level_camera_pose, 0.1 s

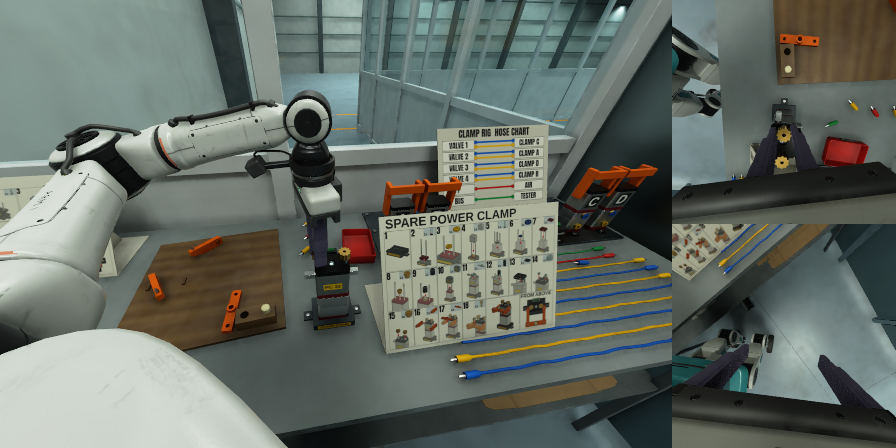R 363 213 -117, 0 100 0, 81 0 -59, 128. L -36 332 351, 0 100 0, -34 0 94, 25. Base. Head 36 36. Camera 540, 0 59 81, 100 0 0
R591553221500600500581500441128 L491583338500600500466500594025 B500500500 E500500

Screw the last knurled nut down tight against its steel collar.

L491583338500600500471500596040
